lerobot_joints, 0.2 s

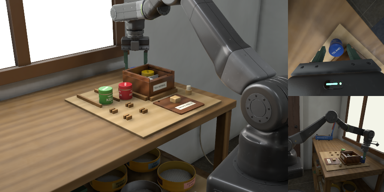R joints 19 61 39 1 80 36, 702 -279 71, 0 0 -100, -82 -57 0, 66. Torso joints 373. Base. Camera -143 815 474, 55 -75 -36, -81 -59 -1
{"j1.pos": 19.0, "j2.pos": 61.4, "j3.pos": 38.5, "j4.pos": 0.7, "j5.pos": 80.1, "j6.pos": 36.2, "grip.pos": 60, "t1.pos": 373.4, "forward.pos": 0.0, "left.pos": 0.0, "turn_left.pos": 0.0}

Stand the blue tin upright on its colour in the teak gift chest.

{"j1.pos": 19.0, "j2.pos": 61.5, "j3.pos": 38.8, "j4.pos": 0.7, "j5.pos": 79.7, "j6.pos": 36.2, "grip.pos": 60, "t1.pos": 373.4, "forward.pos": 0.0, "left.pos": 0.2, "turn_left.pos": 0.0}
